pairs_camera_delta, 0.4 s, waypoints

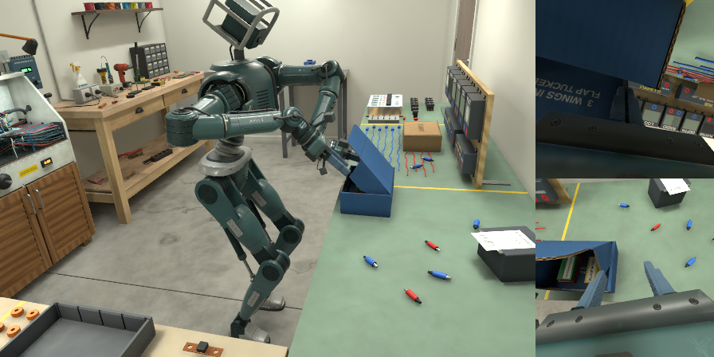R 220 -31 1150, 76 64 11, -12 29 -95, 63. L 346 -61 1390, 94 32 -14, 25 -35 90, 2. Base. Camera 607, -8 -92 -39

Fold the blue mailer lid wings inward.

R: position x=+20 y=-27 z=-29 rotation rx=-12.6 ry=-32.6 rz=+5.9 grip=+5 | L: position x=+0 y=+1 z=+0 rotation rx=+0.1 ry=-0.2 rz=+0.0 grip=-2 | base forward=+0 left=+0 turn_left=+0.0
